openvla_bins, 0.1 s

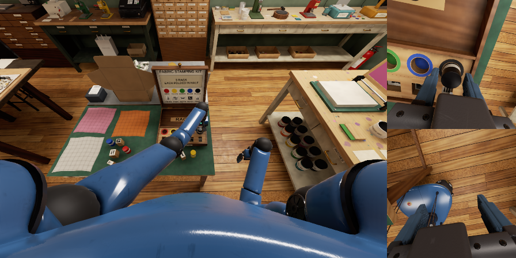R 331 194 804, 0 53 85, 100 0 0, 94. L 49 -2 933, 0 53 85, 100 0 0, 47. Base. Head 0 58. Camera 1657, 0 -53 -85

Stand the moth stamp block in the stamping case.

128 128 128 128 128 128 255 126 126 119 128 130 131 136 128 128 128 128 128
